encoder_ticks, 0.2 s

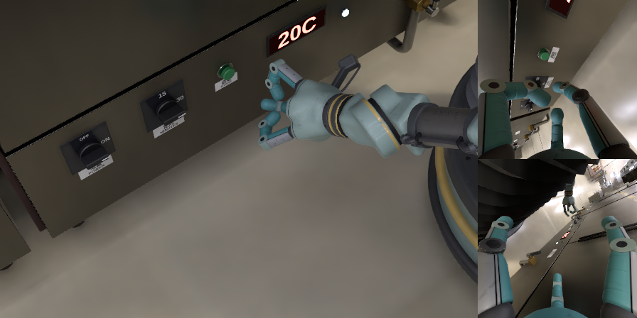R joints 13 36 -32 97 127 -88 7, 338 -83 582, -20 89 -41, 84 37 39, 142, tips 0 -82 147, 71 41 147, -71 41 147. L joints -23 23 4 74 37 4 36, 339 466 370, 83 19 -53, -19 -78 -59, 9, tips 0 0 147, 16 -10 108, -16 -10 108. Torso joints 173. Camera -202 855 1195, 48 -29 -82, -57 -82 -5
2199,2455,1683,3157,3499,1046,2131,142,0,-82,147,71,41,147,-71,41,147,1790,2312,2095,2890,2466,2096,2461,9,0,0,147,16,-10,108,-16,-10,108,173

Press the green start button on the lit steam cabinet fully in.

2198,2455,1683,3157,3499,1047,2131,142,0,-82,147,71,41,147,-71,41,147,1877,2365,1984,2803,2456,2121,2467,10,0,-1,147,17,-9,109,-16,-10,109,173
